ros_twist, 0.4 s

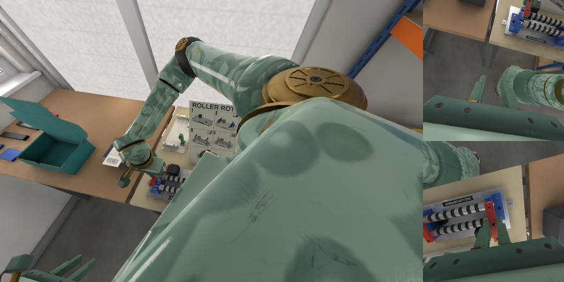R 368 -147 111, 1 0 -100, 95 32 1, 15. L 338 144 154, 16 -45 -88, -94 -33 0, 32. Base. Head -60 55. Camera 61 -62 671, 29 -49 -82, -86 -50 0

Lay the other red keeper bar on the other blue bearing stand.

right_twist: {linear: {x: -0.002, y: 0.002, z: -0.017}, angular: {x: 0.00, y: 0.00, z: 0.00}}
right_gripper: {position: 0.000}
left_twist: {linear: {x: 0.000, y: 0.000, z: 0.000}, angular: {x: 0.00, y: 0.00, z: 0.00}}
left_gripper: {position: 0.032}
cmd_vel: {linear: {x: 0.000, y: 0.000}, angular: {z: 0.000}}
head: {pan: 0.00, tilt: 0.00}
